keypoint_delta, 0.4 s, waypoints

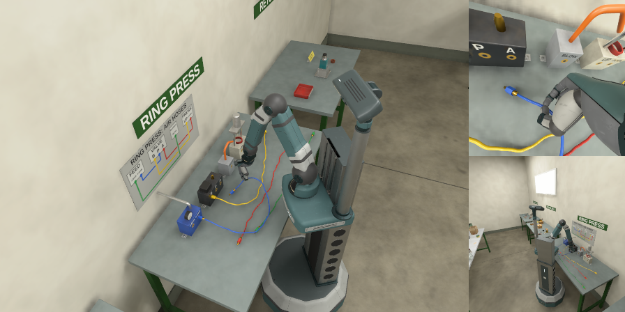R -41 1413 1260, 7 89 -45, -36 44 82, 0, tips 18 35 107, 19 50 109, 7 46 61. Base. Camera 1473, -5 70 72, 100 7 0

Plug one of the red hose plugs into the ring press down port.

R510528508500500502500500502t502515492i504485488m500500500 B500500500
